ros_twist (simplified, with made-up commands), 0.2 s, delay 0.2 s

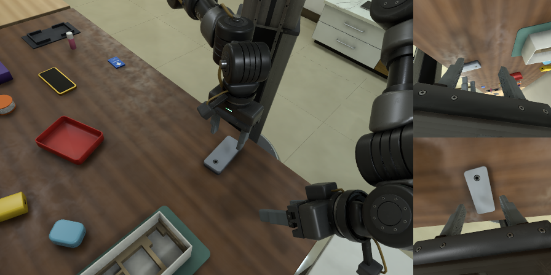R 385 -41 82, 0 0 -100, -42 -91 0, 64. L 569 86 128, -31 -48 -82, 58 -78 24, 66. Base. Camera 827 -41 588, -64 -7 -77, -22 97 10

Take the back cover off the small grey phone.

right_twist: {linear: {x: 0.005, y: 0.006, z: -0.096}, angular: {x: 0.00, y: 0.00, z: 0.04}}
right_gripper: {position: 0.064}
left_twist: {linear: {x: 0.000, y: 0.000, z: 0.000}, angular: {x: 0.00, y: 0.00, z: 0.00}}
left_gripper: {position: 0.066}
cmd_vel: {linear: {x: 0.000, y: 0.000}, angular: {z: 0.00}}
